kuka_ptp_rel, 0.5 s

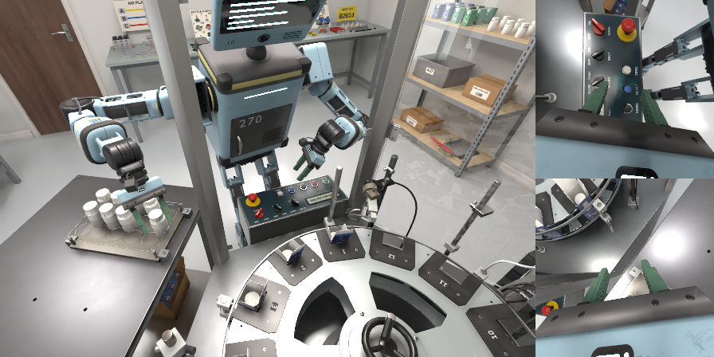R joints 107 106 -88 129 -98 60 15, 379 -473 327, 50 8 -86, 17 -98 1, 56. L joints 50 38 -51 134 -106 88 -34, 275 67 217, -19 -51 -84, -94 35 0, 56. Torso joints 466. Base. Camera 957 -418 904, -68 34 -65, 47 88 -2

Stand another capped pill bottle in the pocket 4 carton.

R: PTP_REL {A1 0.52, A2 16.84, A3 -1.84, A4 4.16, A5 15.26, A6 -0.04, A7 -31.28}
L: PTP_REL {A1 2.25, A2 -2.35, A3 0.03, A4 -0.18, A5 0.79, A6 1.49, A7 2.27}
L: GRIP(56.3)
